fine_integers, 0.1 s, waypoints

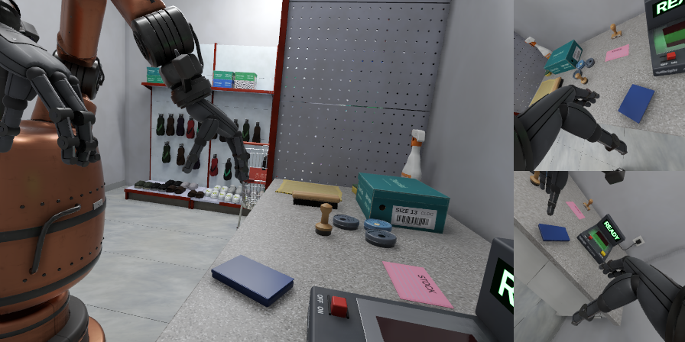R 432 -302 213, 0 0 -100, 100 0 0, 81, tips 13 -10 103, 18 89 104, 3 90 105, -11 90 102. L 544 -101 170, 2 -22 -97, -73 -67 14, 81, tips 13 11 103, 18 -89 104, 3 -89 106, -10 -90 102. Camera 688 -538 258, -18 97 -18, 98 19 8
43155,-30185,21327,-22211,-22212,3,8060,1251,-1033,10330,1776,8897,10428,329,8961,10529,-1056,8988,10219,54359,-10053,17036,26942,-11701,1574,8060,1253,1065,10317,1776,-8904,10424,303,-8949,10558,-1045,-9037,10232

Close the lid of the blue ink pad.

done
